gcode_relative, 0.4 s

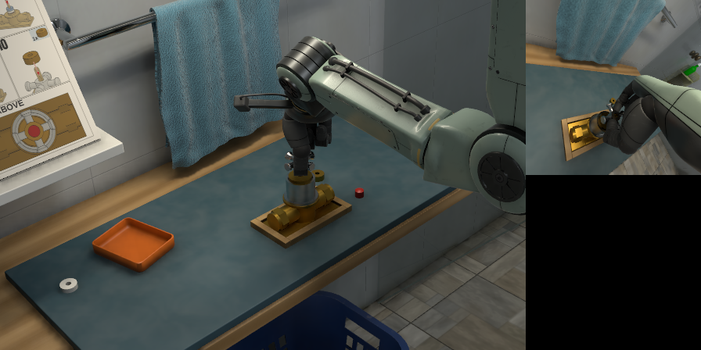R 443 -202 123, 0 0 -100, 43 -90 0, 7, tips 22 37 128, 24 73 130, 8 53 80, -13 49 72. Camera -98 792 814, 45 -72 -53, -87 -50 -6

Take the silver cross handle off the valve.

G91 G1 X4.3 Y10.9 Z34.3 A0.0 B0.3 C3.7 S0.0
M100 (middle) 0.0 0.5 -1.5
M100 (ring) 0.0 0.9 -2.5
